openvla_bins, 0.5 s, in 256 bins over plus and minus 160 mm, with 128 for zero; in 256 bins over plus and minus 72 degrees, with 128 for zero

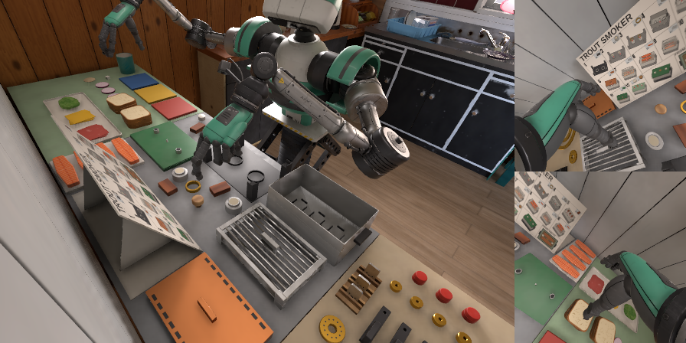R -440 -408 911, -5 78 62, -60 47 -65, 96, tips 15 -12 123, 21 106 124, 4 106 125, -13 107 122, -28 104 102. L -87 -22 615, -7 76 65, 72 -42 56, 96, tips 15 12 123, 23 -106 124, 6 -106 125, -10 -40 66, -21 -39 60. Base. Camera 638, 7 -76 -65

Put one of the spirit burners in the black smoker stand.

126 137 118 132 120 123 255 128 128 128 128 128 128 128 128 128 128 128 128 128 128 128 128 128 128 128 128 128 255 128 128 128 128 128 128 128 128 128 128 128 128 128 128 128 128 128 128
